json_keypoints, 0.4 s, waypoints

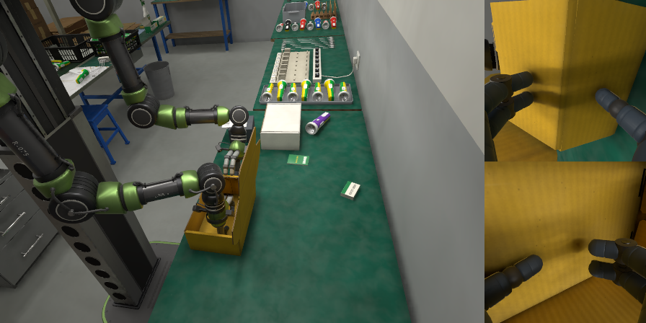R 422 -14 18, 5 48 -88, 2 88 48, 43, tips 0 -30 129, 12 30 131, -12 30 130. L 414 121 90, -5 -93 -37, 2 37 -93, 64, tips 0 41 141, 12 -41 143, -12 -41 143. Base. Camera 665 -632 796, -20 75 -63, 98 18 -11
{"right": {"points": [416.0, -71.1, 123.6, 421.3, -41.4, 3.2, 422.3, 13.9, 33.4], "thumb": [0.0, -30.4, 129.5], "index": [11.5, 29.7, 130.9], "middle": [-11.5, 29.7, 130.4]}, "left": {"points": [419.6, 232.1, 134.2, 414.5, 136.3, 50.7, 413.0, 105.2, 129.0], "thumb": [0.0, 40.6, 141.2], "index": [11.5, -40.8, 143.3], "middle": [-11.5, -40.9, 143.2]}, "base": [0.0, 0.0, 0.000]}

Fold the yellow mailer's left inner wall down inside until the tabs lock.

{"right": {"points": [415.8, -73.1, 112.8, 421.0, -48.2, -11.1, 422.0, 21.0, 28.5], "thumb": [0.0, -49.0, 134.5], "index": [11.5, 29.4, 130.8], "middle": [-11.5, 29.4, 130.3]}, "left": {"points": [418.2, 195.2, 153.2, 415.3, 132.5, 42.0, 412.1, 75.9, 108.2], "thumb": [0.0, 43.6, 141.2], "index": [11.5, -41.1, 143.0], "middle": [-11.5, -41.0, 142.9]}, "base": [0.0, -0.2, -0.001]}
